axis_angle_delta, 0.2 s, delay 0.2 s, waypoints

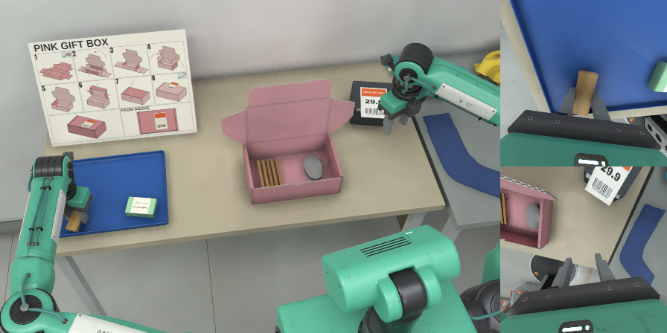R 588 -271 197, 0 0 -100, 34 -94 0, 45. L 629 560 21, 0 0 -100, -41 -91 0, 31. Base. Camera -208 282 1286, 57 -13 -81, -24 -97 -1

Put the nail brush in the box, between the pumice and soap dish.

right position: 0.0 0.0 0.0
left position: 0.0 -4.3 7.6; rotation: 0.51 -0.09 0.86 0.6; gripper: 2.9
base: 0.0 0.0 0.0
